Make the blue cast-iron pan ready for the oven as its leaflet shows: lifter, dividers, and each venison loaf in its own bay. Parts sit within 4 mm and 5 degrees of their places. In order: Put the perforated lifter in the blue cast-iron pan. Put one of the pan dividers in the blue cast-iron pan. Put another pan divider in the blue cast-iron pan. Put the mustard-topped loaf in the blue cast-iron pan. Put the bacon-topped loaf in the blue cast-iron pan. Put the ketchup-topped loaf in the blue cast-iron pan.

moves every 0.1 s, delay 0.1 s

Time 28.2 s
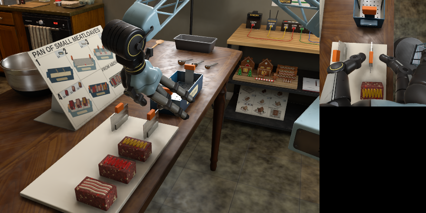C528 R494610462521586547591500459036t500469675i530624657m500528678r470624657e559500494

R498510501
R497518502
R497522501
R500519500
R501511500
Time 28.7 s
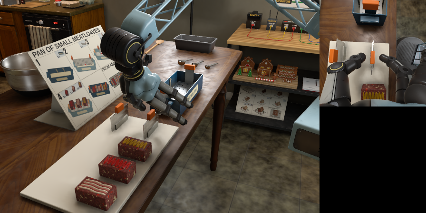C528 R493616462522586546591500459036t500469675i530624657m500528678r470624657e557503494

hold
hold
hold
Rt500511501i500502498m500492500r500502498
hold
Rt500511500m500492500
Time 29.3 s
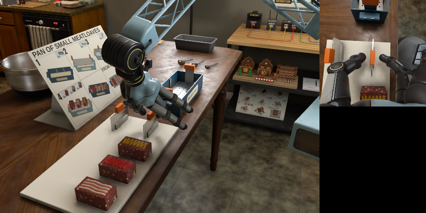C528 R493619462521586547591500459034t500470676i530625657m500527678r470625657e556505495

Rm500491499
Rm500491499
Rm500491498
Rm500491498
Rt500502500m500490497
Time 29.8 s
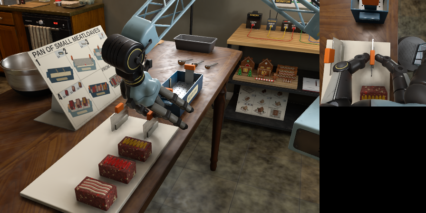C528 R493619462521586546591500459011t500480676i530626655m500514677r470626655e556505495

Rt500503500m500490497
Rt500504500m500489496
Rt500507499m500488495
Rt500509497
R500498500t500510496m500488495
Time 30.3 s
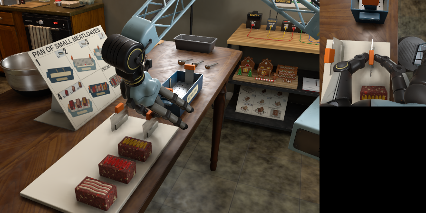C528 R493619462521586546591500459008t500479677i530626655m500511677r470626655e556505495

R500490500
R500479500500499500500
R501471500499494500500e513485502
R501468500499488500500e517482503
R502467501499484499500e520479502
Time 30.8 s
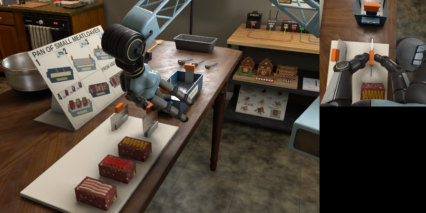C528 R493611462519586547593500462008t500480677i530626655m500511677r470626655e559500495

R502466502499482499500e523478502
R504470506499481499500e527480506
R506476512499481499500e529482510
R508482518499481500500e533485515
R509488524499481500500e536488519
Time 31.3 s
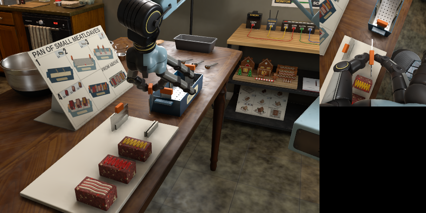C528 R494595465505587549600498495008t500480677i530626655m500511677r470626655e573489498

R512493530499481500500e540493522
R513497533499481499500
R514499535499481499500
R514500535499481500500
R514500535499481500500
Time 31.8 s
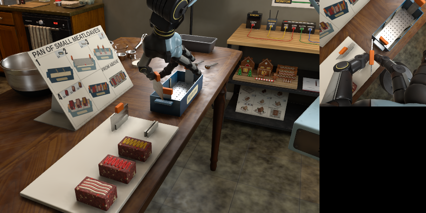C528 R500592480488588546595496531008t500480676i530626655m500511677r470626655e594485509

R514500535499481500500e550508527
R514500535498481500500
R514500536498481500500
R514499535499481500500
R513499535499481500500
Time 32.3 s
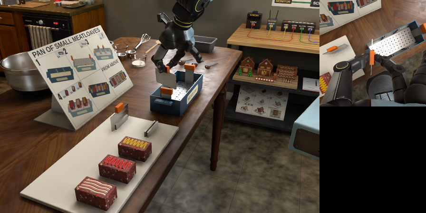C528 R507592499474589537578497563008t500480676i530626655m500511677r470626655e622489522

R513500536499481500500
R514501536499481500500e547526519
R513505532499481499500e542530519
R511510528499482499500
R506517519499489500500
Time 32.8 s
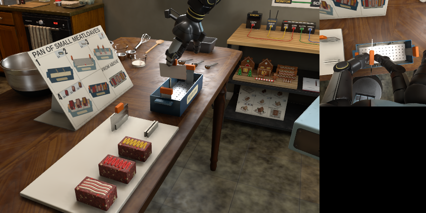C528 R515593517464590524550497587008t500480676i530626655m500511677r470626655e647501532

R504521510
R501515504
hold
hold
hold
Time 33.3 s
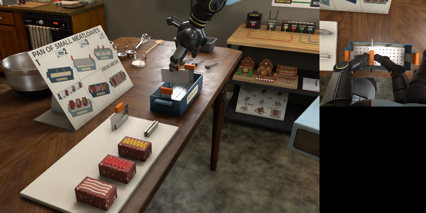C528 R516600522462590520541498591008t500480676i530626655m500511677r470626655e652509535

R500504499499500501500
R501508499498500502500
R501511500499501502500
R500511500
R497511500
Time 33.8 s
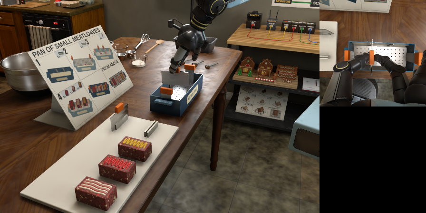C528 R517603522460590519542500591008t500480676i530626655m500511677r470626655e652511536

R497511502
R499512501500500501500
R502512499501500503500e505511505
R504514498502500505500
R505518498503500506500
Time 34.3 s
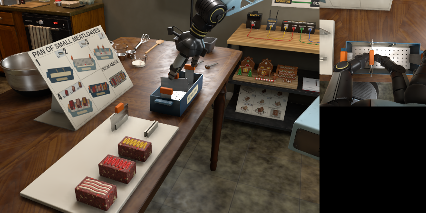C528 R516609522458589519542500591008t500480676i530626655m500511677r470626655e652515538

R503519499502500504500
R502516499501500503500
R501510500
R501505500
hold
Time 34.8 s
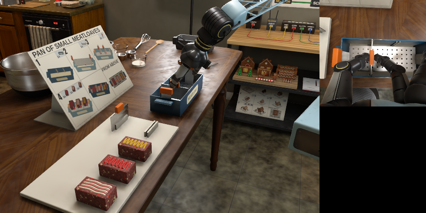C528 R517618522452585521542501591008t500480676i530626655m500511677r470626655e654521541

Rt500501499m500491496
R500500500t500502499m500488495
Rt500503498
Rm500491496
Rt500502499m500498499
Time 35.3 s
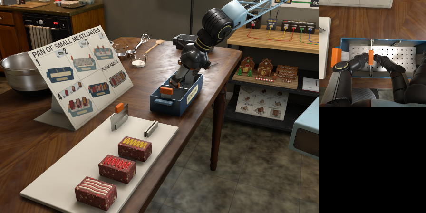C528 R517618522452585521542501591008t500478677i530626655m500510677r470626655e654521541

R500501500t500501500m500501500
Rt500500501m500502500
R500500500t500499500
R500499500t500499500m500501500
R500496499t500497500m500503500e501500500
R500487499500501500500t500494499i500499501m500509500r500499501e501494497
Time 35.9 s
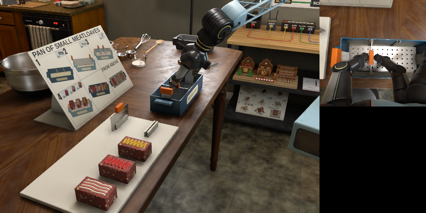C528 R517618522452585522542501591012t500477677i530626655m500513677r470626655e654521541

R500478500500503499500t500492499m500513500e501485494
R499474499500509499500t500492499m500513501e495480492
R497475497500515500500t500495500i500499501r500499501
R493480492500518500500t500499500
R487485487500519500500
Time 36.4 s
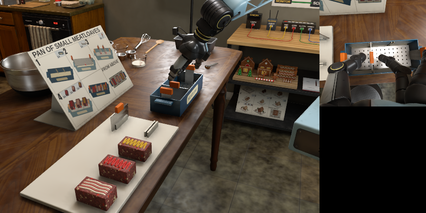C528 R517608521456585527553501585035t500469676i530625656m500527678r470625656e652513538

R479491480500519499500e448486494
R473495475501518499500e438489492
R472498474501519499500e435491489
R473499474501519499500e437493487
R473500475500519499500
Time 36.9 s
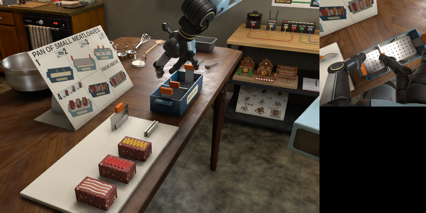C528 R506603511468586541579501561035t500469676i530625656m500528678r470625656e625506534

R473501474500519500500
R472501473501519500500
R471500472501518499500e440505478
R470501472500518499500e443509477
R471503474500519499500e446511476
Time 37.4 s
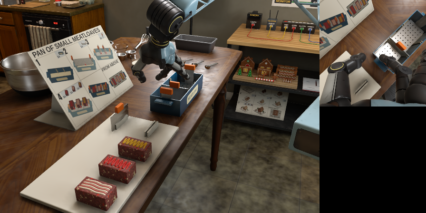C528 R492603498484585550596500529035t500469676i530625656m500528678r470625656e593505524

R473504475501519500500e449512474
R474504475501519500500e453513474
R475505477500519500500
R476506478500518500500
R477507480501518500500
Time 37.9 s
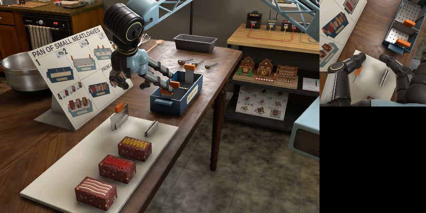C528 R477605485504586551600500493035t500469676i530625656m500528678r470625656e566512511

R478508480501518500500
R480508482500517500500
R483508485500515500500e475511477
R490505491500509500500e485504484
Re495500494
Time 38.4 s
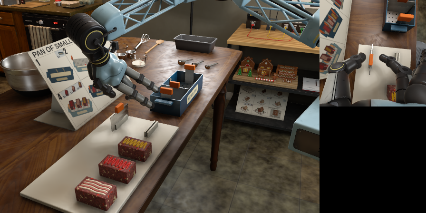C528 R466609475521585548592499461035t500469676i530625656m500528678r470625656e548520497

hold
hold
R500509500
R501519501501501500500
R501522502
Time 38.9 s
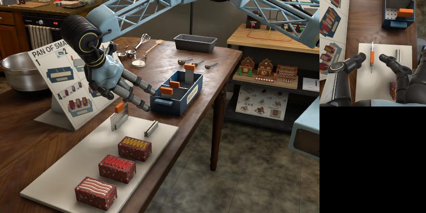C528 R465611474521585547591500459035t500469676i530625656m500528678r470625656e547521496

R500519501
R500511500
hold
hold
hold
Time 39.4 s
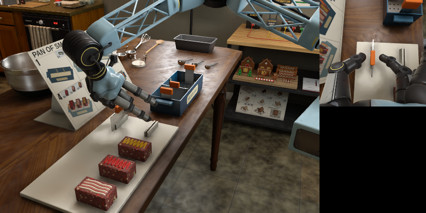C528 R465619474522585548591500458035t500469676i530625656m500528678r470625656e545525496

Rt500512500i500501499m500492500r500501499
hold
Rm500492500
Rm500491499
Rm500491499
Rm500491498
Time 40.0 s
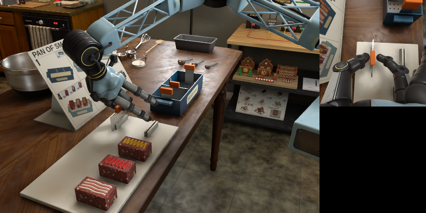C528 R465619475522585548591500458015t500480676i530626656m500519678r470626656e545525496

Rm500490498
Rt500502500m500490497
Rt500503499m500489496
Rt500505498m500488494
Rt500507497m500488494
